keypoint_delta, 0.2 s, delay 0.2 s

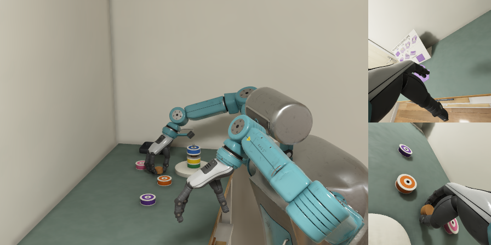R -106 755 1853, 0 100 1, -85 0 -52, 26, tips 16 25 124, 22 65 125, 4 67 125. L 39 568 1124, 0 100 0, 96 0 28, 96, tips 15 12 123, 21 -106 124, 4 -106 125. Base. Camera 773, 0 29 96, 100 1 0

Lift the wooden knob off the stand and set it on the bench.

R500500500504500503496500498t500497500i500501500m500503500 L500500500 B500500500
